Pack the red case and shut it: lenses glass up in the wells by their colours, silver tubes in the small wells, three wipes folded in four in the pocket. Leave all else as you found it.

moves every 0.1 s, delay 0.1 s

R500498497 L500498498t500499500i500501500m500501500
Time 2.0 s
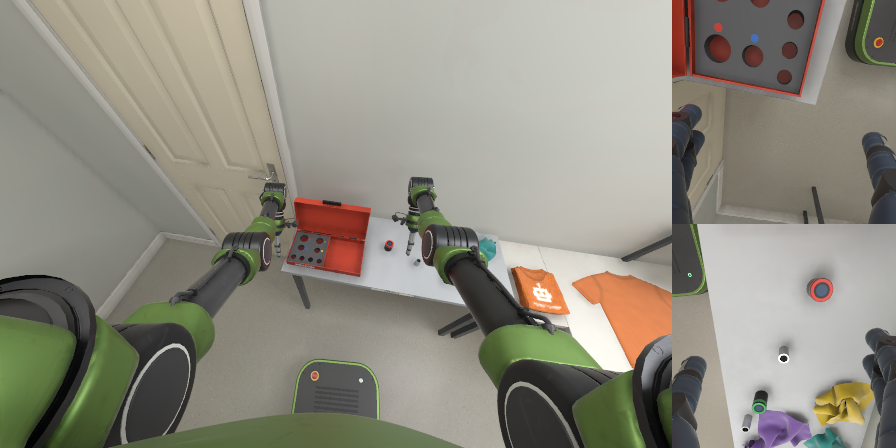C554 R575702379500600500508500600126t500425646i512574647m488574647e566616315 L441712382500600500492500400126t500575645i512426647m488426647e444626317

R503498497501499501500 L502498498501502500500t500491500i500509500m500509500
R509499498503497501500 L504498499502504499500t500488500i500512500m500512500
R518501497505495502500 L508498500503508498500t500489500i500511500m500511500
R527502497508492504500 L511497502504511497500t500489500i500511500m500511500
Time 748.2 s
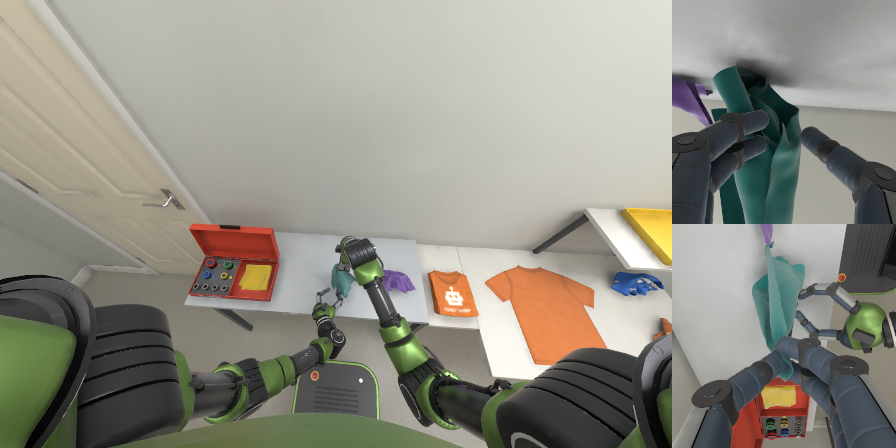C553 R506692347479598501500501400000t500496645i512503647m488503647e553656252 L497742338527542586405501530026t500522646i512479647m488479646e449657251

L502498508
L502495506
L501493504
L500493502
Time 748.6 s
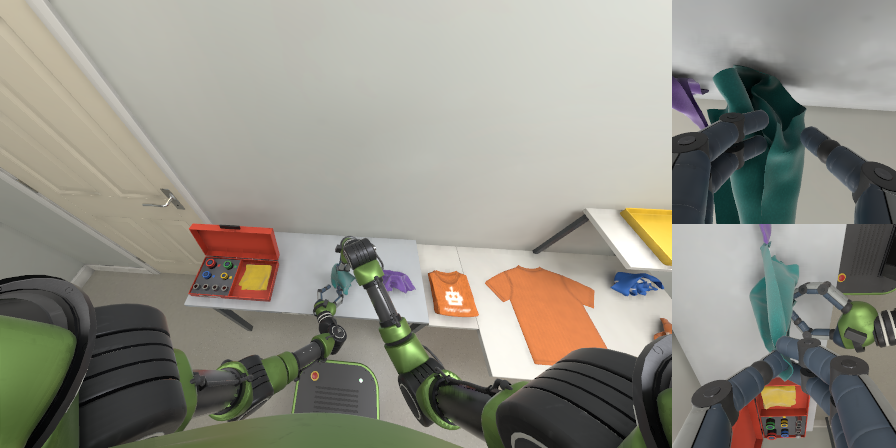C553 R506692347479598501500501400000t500496645i512503647m488503647e553656252 L498741341527542586405501530026t500522646i512479647m488479646e450657252

L500494500
L500495500
hold
hold
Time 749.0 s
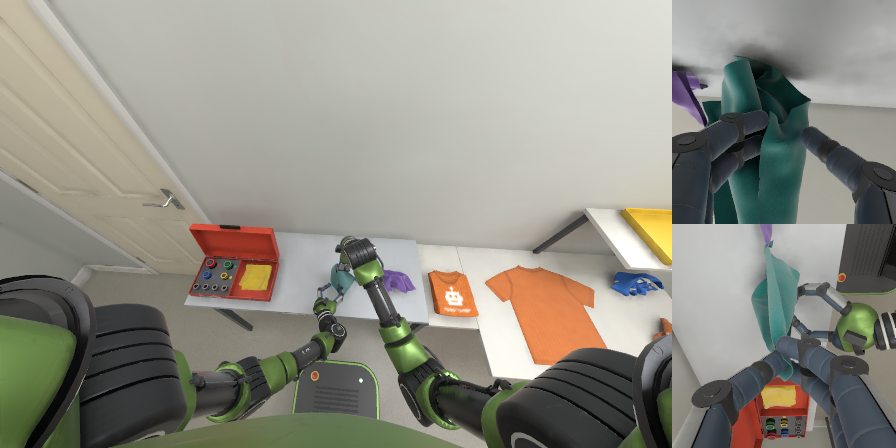C553 R506692347479598501500501400000t500496645i512503647m488503647e553656252 L498739342527542586405501530026t500522646i512479647m488479646e448657251

hold
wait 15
L501499500
L502498501
hold
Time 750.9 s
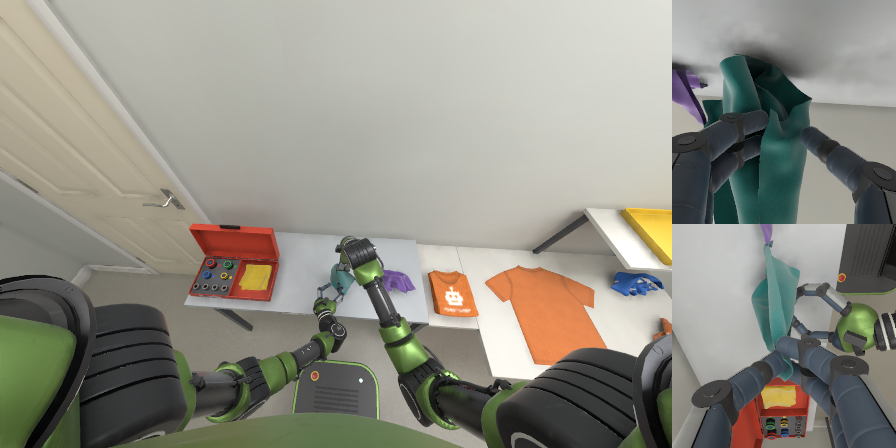C553 R506692347479598501500501400000t500496645i512503647m488503647e553656252 L498739342527542586405501530026t500522646i512479647m488479646e449657251

hold
hold
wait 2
Lt500495500i500504500m500504500
Li500505500
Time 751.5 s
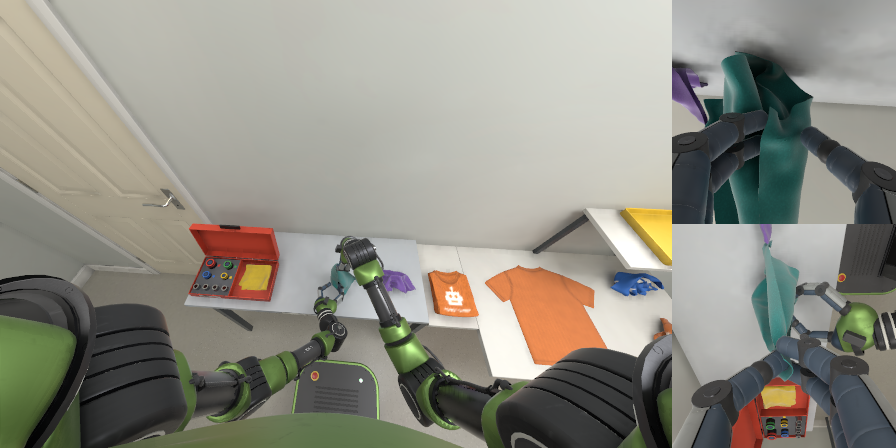C553 R506692347479598501500501400000t500496645i512503647m488503647e553656252 L498739342527542586405501530025t500522646i512480647m488480646e449657251

Lt500495500i500505500m500505500
Lt500495500i500505500m500505500
Lt500495500i500505500m500505500
Lt500495500i500505500m500505500
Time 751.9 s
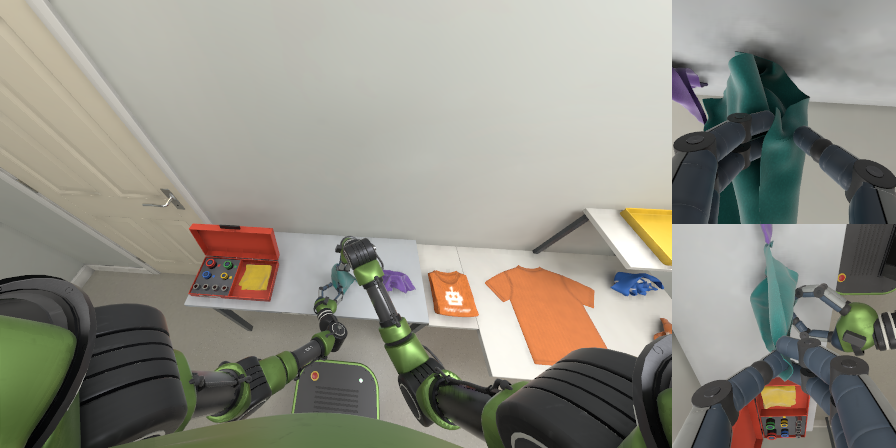C553 R506692347479598501500501400000t500496645i512503647m488503647e553656252 L498739342527542586405501530012t500515646i512486647m488485646e449657251

Lt500495500i500505500m500505500
Lt500495500i500505500m500505500
Lt500494500i500505500m500505500
Lt500494500i500505500m500505500
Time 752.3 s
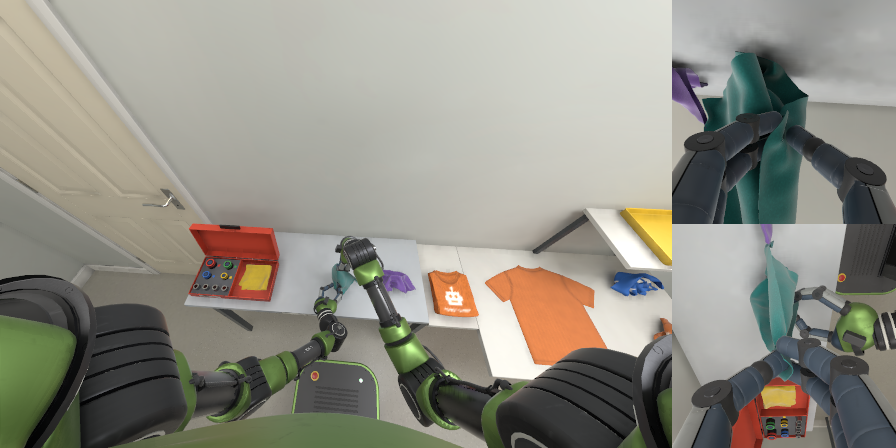C553 R506692347479598501500501400000t500496645i512503647m488503647e553656252 L498739342527542586405501530002t500510646i512491647m488490647e449657251

Lt500494500i500506500m500505500
Lt500494500i500506500m500505500
Li500507499m500506500
Lt500496498i500504498m500503499
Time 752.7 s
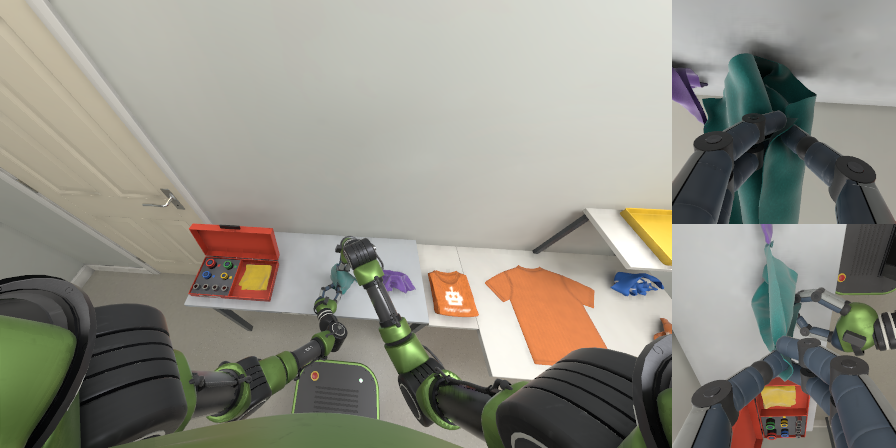C553 R506692347479598501500501400000t500496645i512503647m488503647e553656252 L498739342527542586405501530000t500506647i512493648m488494648e449657251

Lt500487494i500512495m500509496
Lt500479488i500518491m500515492
Lt500474485i500522489m500519490
hold
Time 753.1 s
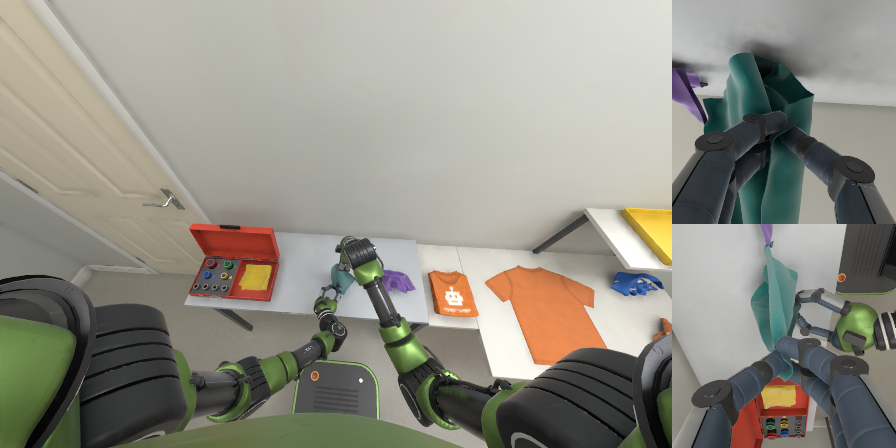C553 R506692347479598501500501400000t500496645i512503647m488503647e553656252 L498739342527542586405501530000t500505647i512494648m488496647e449657251

hold
Lt500476486m500517491
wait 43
R501499498 L498497498499501501500
R502499496499500500500 L496495497498503502500
R504499494498500500500 L493493496496505503500
R505499493498501500500 L490490495495507503500
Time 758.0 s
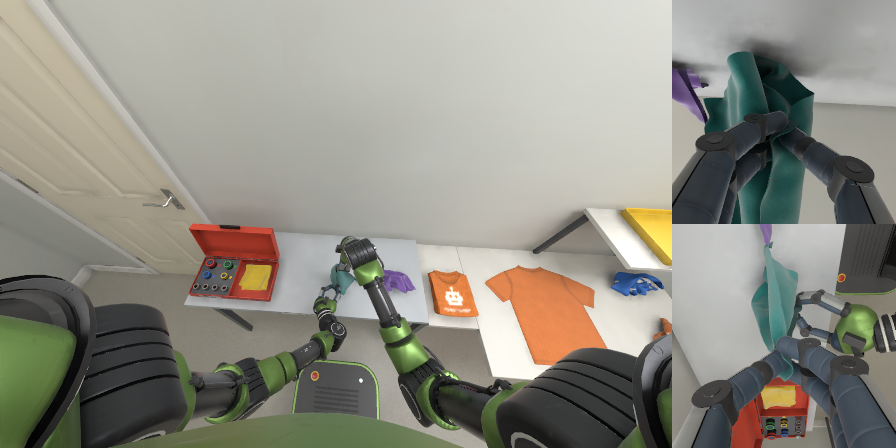C553 R506692346479598501500501400000t500496645i512503647m488503647e553656251 L497738342529544585405500532000t500504646i512494648m488497647e445657249

R507498492497501499500 L488488494494508504500
R507498491497501499500 L487487494493509504500
R508498490497501499500 L487486493493510505500
R508499490496502499500 L487486493493510505500
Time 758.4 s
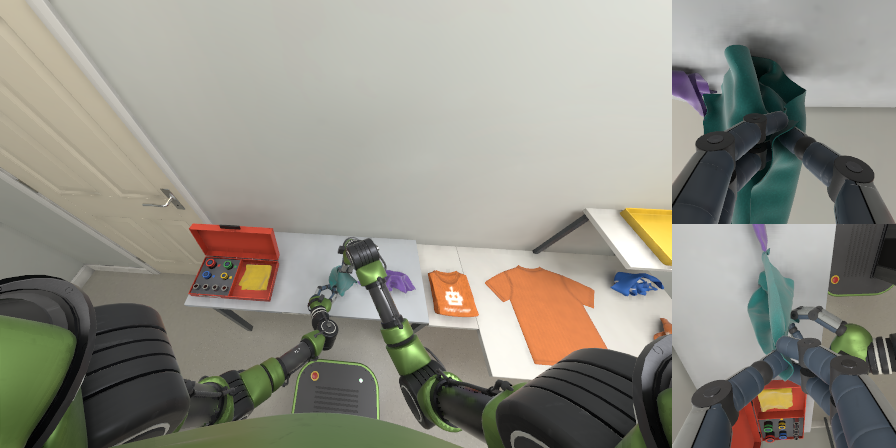C553 R509692344480598497499497400000t500496645i512503647m488503647e554656250 L494734340534553578409498542000t500504646i512494648m488497647e437656240

R508498491 L487486493493510505500
R508498491496502499500 L487486494493510505500
R508499490 L487486493493510505500
R508499490496501499500 L488486493493510505500
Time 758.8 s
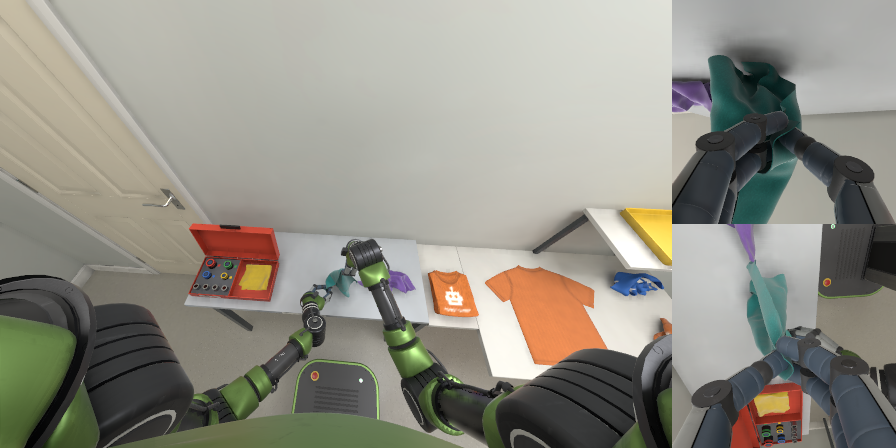C553 R512692341481598494497493400000t500496645i512503647m488503647e555656249 L489730338540562567415497553000t500504646i512494648m488497647e433654232

R508499490496501500500 L489486492492510505500
R508499489496502500500 L491485492492510505500
R507499489497502499500 L493485492493510505500
R507499489497502499500 L494486492493510505500
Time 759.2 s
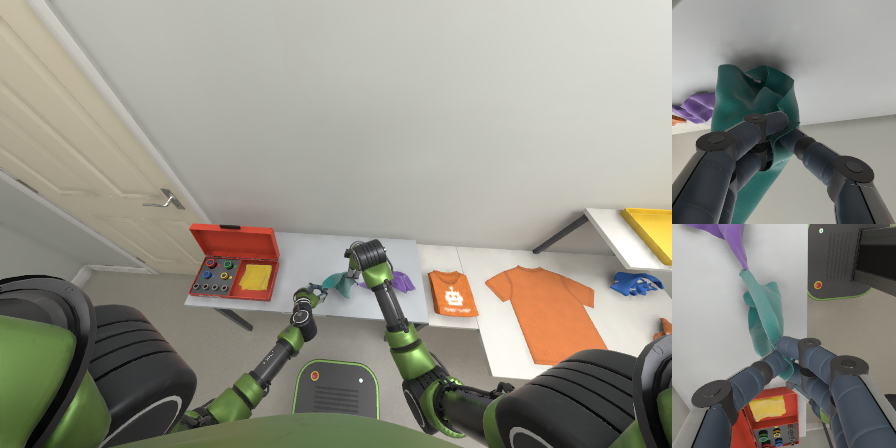C553 R514691337481598490495488401000t500496646i512503647m488503647e556656248 L485725335544571555423498563000t500504646i512495648m488497647e432652225

R507500489497501499500 L495486492493510505500
R508500488497501499500 L496486492492510505500
R508500488496501499500 L497486491492510505500
R507500488496502499500 L498486491492510505500
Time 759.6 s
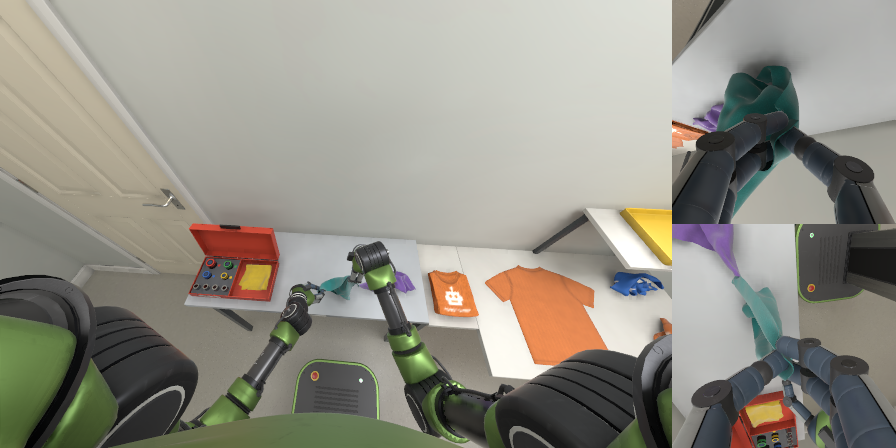C553 R517691333482597486493485401000t500496646i512503647m488503647e556657246 L483720332545578543431500572000t500504646i512495648m488497647e433651222

R507500488496502500500 L498487491492510505500
R507500488497501500500 L498487491492510505500
R507500488497501499500 L498486491492510505500
R506500487497501499500 L498486491492510505500
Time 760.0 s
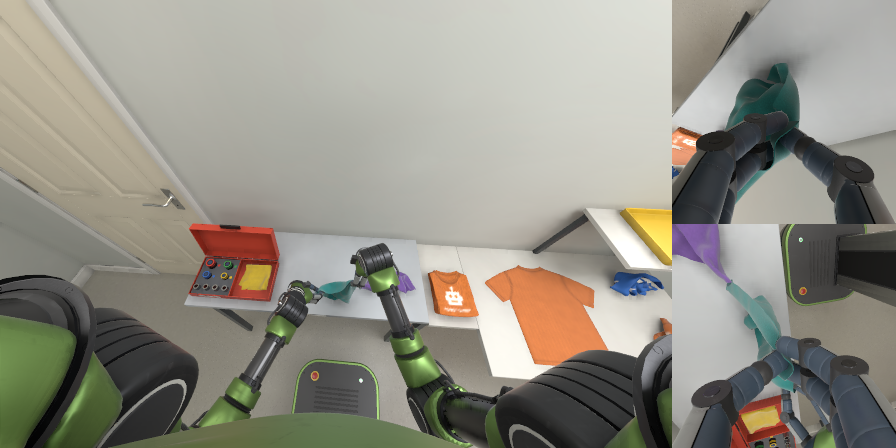C553 R520692329482597482491481402000t500496646i512503647m488503647e557657244 L483716329545585529440504580000t500504646i512495648m488497647e435651221

R506501487496502499500 L498486491492510505500
R507501487 L498487491492510505500
R507501488496502499500 L499487491492510505500
R506501487 L499487490492510505500
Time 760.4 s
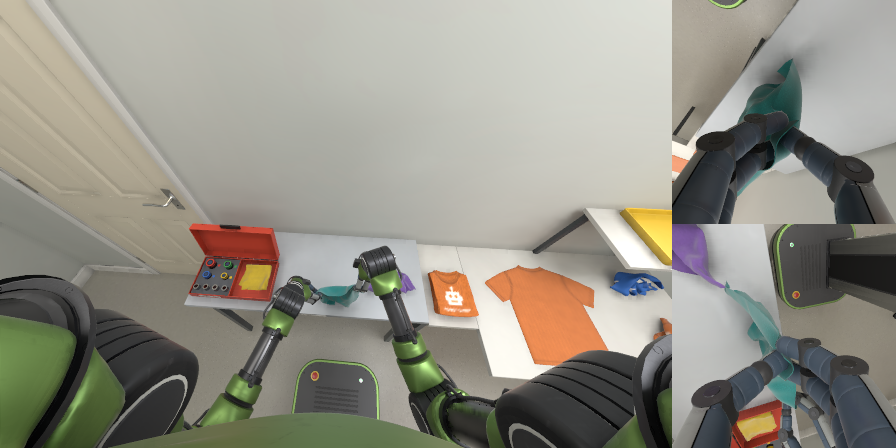C553 R522692325483596479489477403000t500496646i512503647m488503647e558657241 L482711326542590515450509586000t500504646i512495648m488497647e437652222

R505501488496501500500 L499488489492510505500
R505501486496501500500 L499488489493510505500
R506501484496502499500 L499488487492510505500
R506502482497502499500 L500488485492510505500
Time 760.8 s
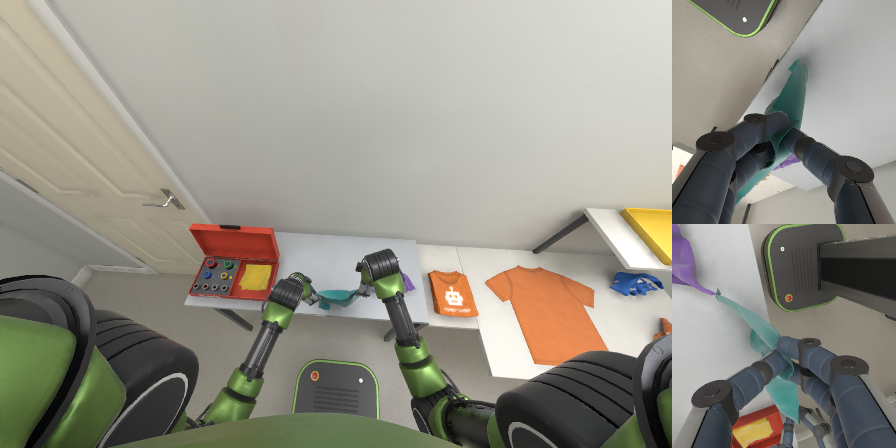C553 R524693321483595475487472405000t500496646i512503647m488503647e559657239 L481707322537593501460515591000t500504646i512495648m488497647e438652224

R505502481497502499500 L501488484492510505500
R504503480497501499500 L501489483492511505500
R504503480496501499500 L501489483492510505500
R504503480496501500500 L501490482492510505500
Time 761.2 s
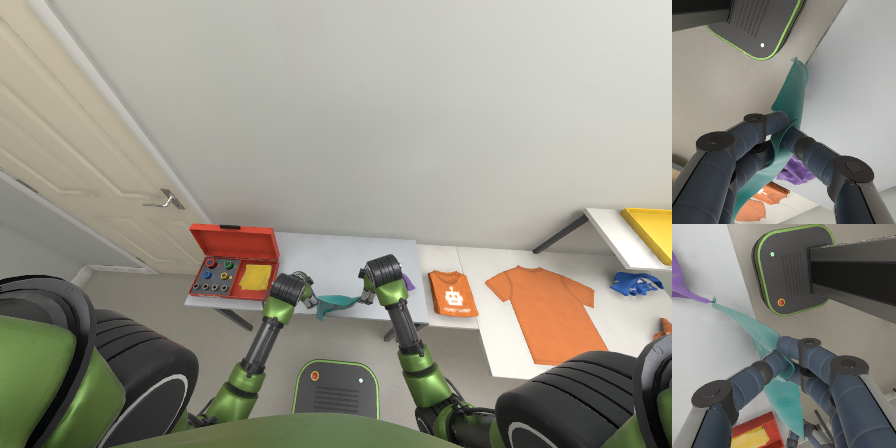C553 R526694315484595472485469406000t500496646i512503647m488503647e560656235 L481703317532594489470521593000t500504646i512495648m488497647e438653226

R504503480496502500500 L502490482492510505500
R504503480497502500500 L502491482492510505500
R503503479497501499500 L502491482492510505500
R503503480497501499500 L502491482492510505500
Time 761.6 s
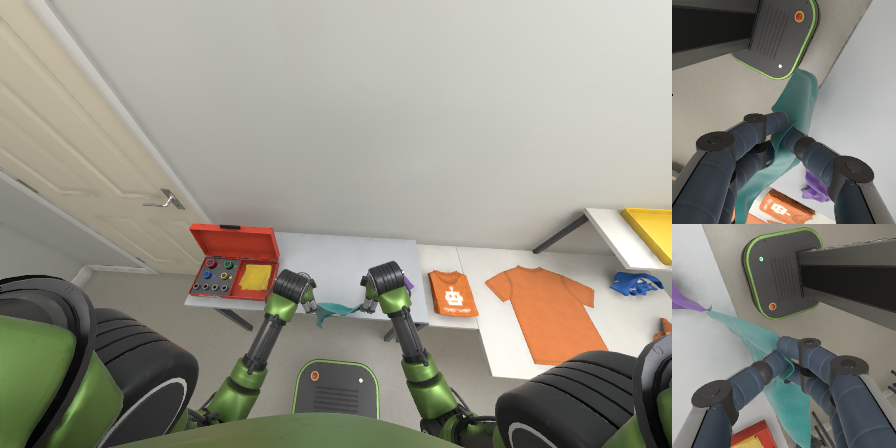C553 R527695307483593468483465408000t500496646i512503647m488503647e562656229 L482700309522594475481529594000t500504646i512495648m488497647e438654229

R503503482497501499500 L501491484493509504500
R503502484497501500500 L501493486493508504500
R502501488498501500500 L501495489495506503500
R501501491498501500500 L501496492496504502500
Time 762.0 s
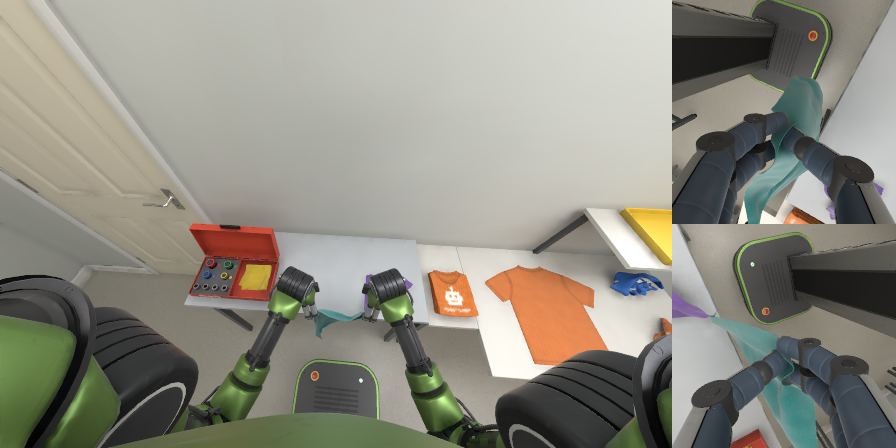C553 R528696301484592465482462409000t500496646i512503647m488503647e564655225 L482697304514593465489537592000t500504646i512495648m488497647e438654231

hold
R500500497
hold
hold
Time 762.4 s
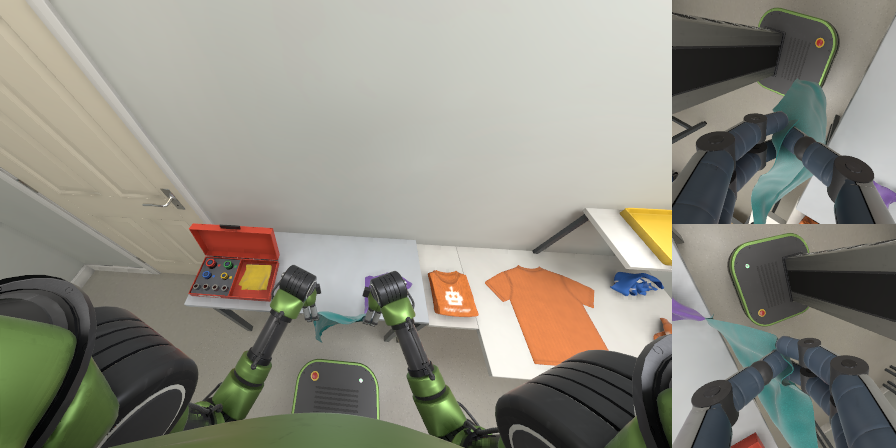C553 R528696299484592463481461410000t500496646i512503647m488503647e564655225 L482696302512592462491539592000t500504646i512495648m488497647e438654232

hold
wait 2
R499500500
hold
hold
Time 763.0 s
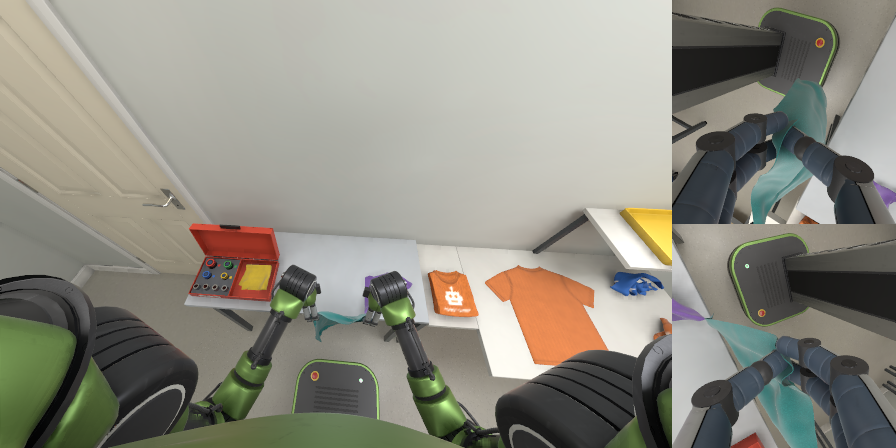C553 R528696300484592463481461410000t500496646i512503647m488503647e564655225 L482696302512592462491539592000t500504646i512495648m488497647e438654232

hold
hold
hold
hold
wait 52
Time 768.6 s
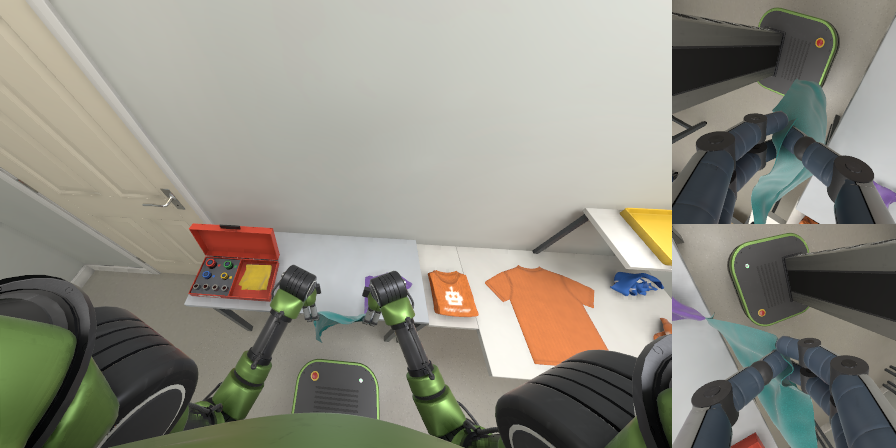C553 R528696300484592463481461410000t500496646i512503647m488503647e564655225 L482696302512592462491539592000t500504646i512495648m488497647e438654232

hold
hold
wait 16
R499502499501500500500 L499502499
R499505499 L497505499501501500500
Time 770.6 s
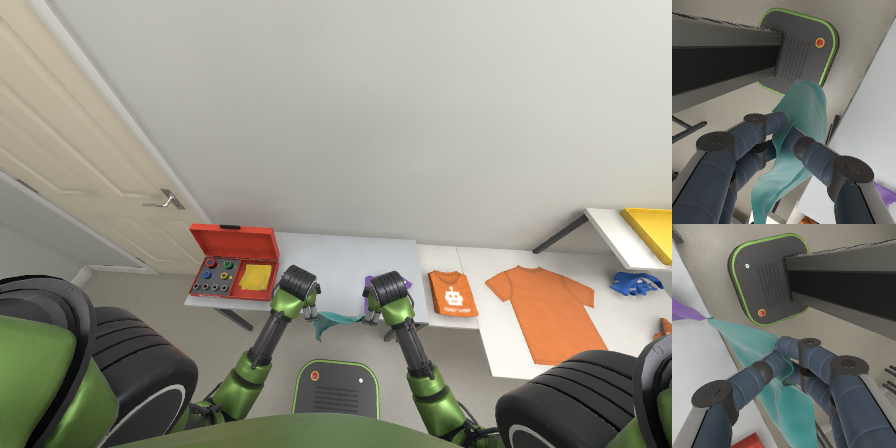C553 R528696300484592464481461410000t500496646i512503647m488503647e564655225 L482696302512592462491539592000t500504646i512495648m488497647e438654232

R498510499501500500500 L496510499
R497513499502500500500 L495513499502500500500
R496516499 L493516499502500500500
R496517500503500500500 L492518500503500500500
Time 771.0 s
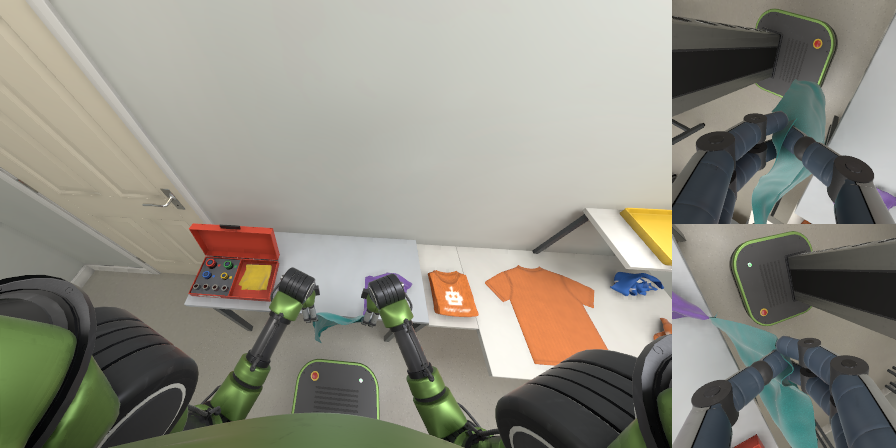C553 R527700300484592465481462409000t500496646i512503647m488503647e565655224 L481700302512592464492538592000t500504646i512495648m488497647e437654231

R496518500 L492519500503500500500
R496519500503500500500 L493519501503500500500
R497518502503500500500 L493518503503500500500
R497518505503500499500 L494518505503500500500
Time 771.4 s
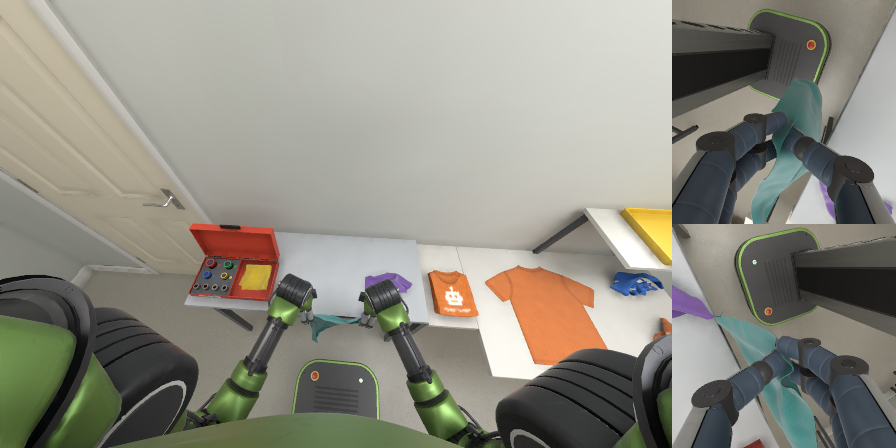C553 R526707300484593468481465408000t500496646i512503647m488503647e566654223 L478707303512593466492535593000t500504646i512494648m488497647e437653227

R498516509503500499500 L495516509
R498515512 L496515512502500500500
R499512515502501500500 L498512515502500500500
R500510517 L499510517502500500500
